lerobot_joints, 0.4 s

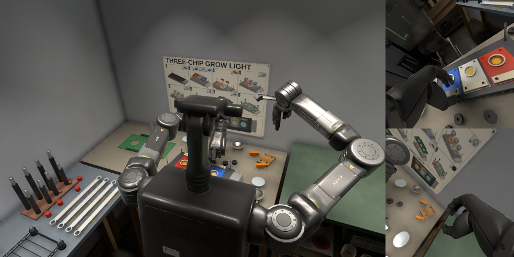R joints 113 36 -78 92 -104 84 -135, 586 -135 280, 0 0 -100, 98 19 0, 31, tips 15 23 124, 24 68 125, 6 69 125, -10 41 66, -22 38 60. L joints 104 13 -109 51 131 -109 -138, 520 126 81, -4 0 -100, 100 8 -4, 29, tips 15 -25 124, 24 -68 125, 6 -68 125, -10 -40 63, -22 -40 56. Torso joints 190. Base. Camera -407 -222 896, 76 37 -54, 39 -92 -7
{"right_j1.pos": 112.6, "right_j2.pos": 36.3, "right_j3.pos": -78.0, "right_j4.pos": 92.0, "right_j5.pos": -104.5, "right_j6.pos": 83.6, "right_j7.pos": -135.0, "right_grip.pos": 32, "right_thumb_x.pos": 15.2, "right_thumb_y.pos": 23.2, "right_thumb_z.pos": 124.4, "right_index_x.pos": 23.9, "right_index_y.pos": 68.5, "right_index_z.pos": 125.5, "right_middle_x.pos": 5.9, "right_middle_y.pos": 69.2, "right_middle_z.pos": 125.4, "right_ring_x.pos": -10.1, "right_ring_y.pos": 40.5, "right_ring_z.pos": 65.8, "right_little_x.pos": -21.6, "right_little_y.pos": 38.5, "right_little_z.pos": 60.2, "left_j1.pos": 103.7, "left_j2.pos": 13.1, "left_j3.pos": -108.8, "left_j4.pos": 50.9, "left_j5.pos": 130.8, "left_j6.pos": -109.4, "left_j7.pos": -137.6, "left_grip.pos": 30, "left_thumb_x.pos": 15.2, "left_thumb_y.pos": -24.8, "left_thumb_z.pos": 124.0, "left_index_x.pos": 23.7, "left_index_y.pos": -68.3, "left_index_z.pos": 125.4, "left_middle_x.pos": 5.9, "left_middle_y.pos": -68.5, "left_middle_z.pos": 125.4, "left_ring_x.pos": -10.0, "left_ring_y.pos": -40.4, "left_ring_z.pos": 63.5, "left_little_x.pos": -21.5, "left_little_y.pos": -39.6, "left_little_z.pos": 56.4, "t1.pos": 189.7, "forward.pos": 0.0, "left.pos": 0.0, "turn_left.pos": 0.0}

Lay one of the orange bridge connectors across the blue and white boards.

{"right_j1.pos": 104.0, "right_j2.pos": 36.2, "right_j3.pos": -80.9, "right_j4.pos": 94.7, "right_j5.pos": -110.4, "right_j6.pos": 74.3, "right_j7.pos": -135.5, "right_grip.pos": 26, "right_thumb_x.pos": 15.2, "right_thumb_y.pos": 28.9, "right_thumb_z.pos": 123.6, "right_index_x.pos": 23.7, "right_index_y.pos": 65.4, "right_index_z.pos": 125.3, "right_middle_x.pos": 5.9, "right_middle_y.pos": 66.1, "right_middle_z.pos": 125.0, "right_ring_x.pos": -10.1, "right_ring_y.pos": 39.5, "right_ring_z.pos": 65.8, "right_little_x.pos": -20.6, "right_little_y.pos": 39.5, "right_little_z.pos": 59.2, "left_j1.pos": 104.9, "left_j2.pos": 20.7, "left_j3.pos": -108.3, "left_j4.pos": 52.6, "left_j5.pos": 135.9, "left_j6.pos": -104.3, "left_j7.pos": -125.8, "left_grip.pos": 30, "left_thumb_x.pos": 15.4, "left_thumb_y.pos": -24.7, "left_thumb_z.pos": 124.0, "left_index_x.pos": 23.7, "left_index_y.pos": -68.4, "left_index_z.pos": 125.4, "left_middle_x.pos": 5.9, "left_middle_y.pos": -68.5, "left_middle_z.pos": 125.4, "left_ring_x.pos": -9.9, "left_ring_y.pos": -40.2, "left_ring_z.pos": 66.4, "left_little_x.pos": -21.6, "left_little_y.pos": -39.4, "left_little_z.pos": 59.4, "t1.pos": 187.9, "forward.pos": -0.1, "left.pos": 0.1, "turn_left.pos": 0.0}
